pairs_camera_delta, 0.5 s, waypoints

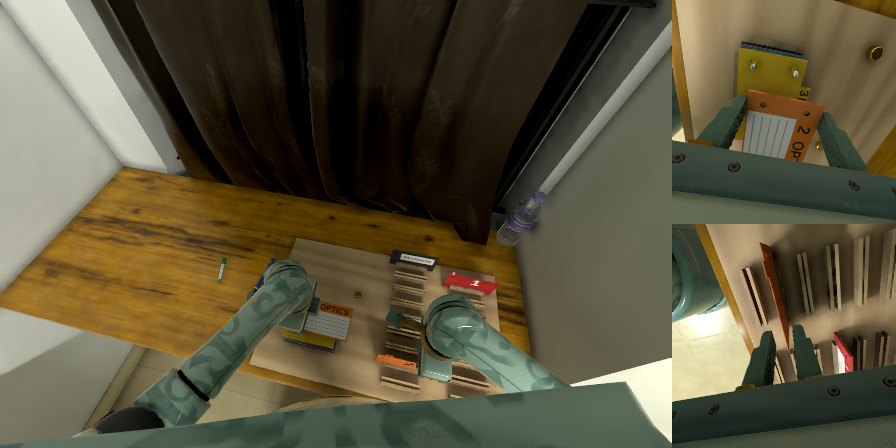R 181 280 622, -1 60 80, 23 -78 59, 20. L -73 211 706, 6 49 87, 25 -85 46, 76. Base. Camera 1540, 0 -60 -80

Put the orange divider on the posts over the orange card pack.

R: position x=+0 y=+0 z=+0 rotation rx=-0.3 ry=+0.0 rz=+0.1 | L: position x=-14 y=+14 z=+5 rotation rx=-7.5 ry=-3.0 rz=+0.5 grip=-3 | base forward=+0 left=+0 turn_left=+0.0
